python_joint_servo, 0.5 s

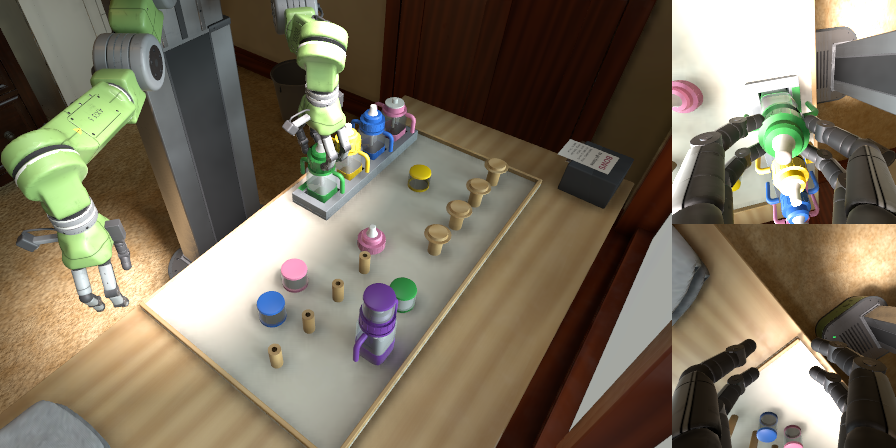R joints 53 -36 83 53 136 125 -59, 293 -486 123, 0 0 -100, -79 62 0, 60, tips 19 -38 147, 18 38 146, -18 38 146, -18 -38 146. L joints -38 -20 69 58 110 159 139, 358 -21 143, -13 11 -98, -98 16 15, 42, tips 19 29 146, 18 -29 146, -18 -28 146, -18 28 146. Torso joints 733. Base. Camera 883 -626 760, -43 54 -72, 78 62 0
right.servo_j([0.933, -0.621, 1.452, 0.921, 2.374, 2.182, -1.037])
right.gripper.move(0.060)
right.move_thumb(0.019, -0.038, 0.147)
right.move_index(0.018, 0.038, 0.146)
right.move_middle(-0.018, 0.038, 0.146)
right.move_ring(-0.018, -0.038, 0.146)
left.servo_j([-0.668, -0.347, 1.200, 1.011, 1.920, 2.776, 2.424])
left.gripper.move(0.042)
left.move_thumb(0.019, 0.029, 0.146)
left.move_index(0.018, -0.029, 0.146)
left.move_middle(-0.018, -0.028, 0.146)
left.move_ring(-0.018, 0.028, 0.146)
torso.move(0.733)
base.move(0.000, 0.000, 0.000)

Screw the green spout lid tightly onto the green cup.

right.servo_j([0.932, -0.619, 1.451, 0.918, 2.374, 2.182, -1.036])
right.gripper.move(0.061)
right.move_thumb(0.019, -0.038, 0.146)
right.move_index(0.018, 0.039, 0.146)
right.move_ring(-0.018, -0.039, 0.146)
left.servo_j([-0.667, -0.410, 1.009, 1.361, 2.075, 2.600, 2.576])
left.gripper.move(0.028)
left.move_thumb(0.018, 0.017, 0.142)
left.move_index(0.019, -0.010, 0.141)
left.move_middle(-0.017, -0.010, 0.141)
left.move_ring(-0.017, 0.011, 0.142)
